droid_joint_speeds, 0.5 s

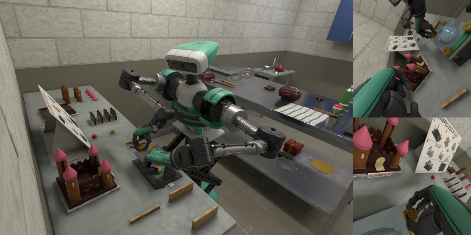R joints 115 -3 -100 99 85 -110 147, 400 71 86, 0 -2 -100, 64 -76 1, 17, tips 10 32 123, 25 63 125, -1 65 125, -10 42 56, -22 42 51. L joints 104 82 -81 88 133 -74 -88, 519 366 187, 39 -13 -91, -4 99 -16, 16, tips 17 -26 107, 17 -69 108, 6 -44 74, -10 -40 66, -21 -39 60. Torso joints 207. Base. Camera 770 787 658, -55 -70 -45, -80 59 7

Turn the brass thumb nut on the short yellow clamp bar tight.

[0.00, 0.00, 0.00, 0.00, 0.00, 0.00, -0.01, 0.97, -0.018, -0.055, 0.035, 0.005, 0.028, 0.012, -0.007, 0.034, 0.020, 0.001, 0.001, 0.000, 0.000, 0.000, 0.000, 0.00, -0.01, 0.00, -0.01, 0.00, 0.00, 0.00, 0.84, 0.000, 0.000, 0.000, 0.000, 0.000, 0.000, 0.000, 0.000, 0.000, 0.000, 0.000, 0.000, 0.000, 0.000, 0.000, 0.000, 0.000, 0.000, 0.000]
